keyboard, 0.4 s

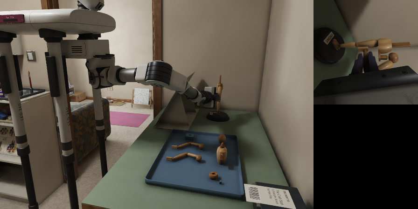R 355 328 1288, 67 17 72, 4 -98 19, 17. Base. Camera 477, 0 28 96, 100 1 0

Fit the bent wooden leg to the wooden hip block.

> a1 f6 k1 x17
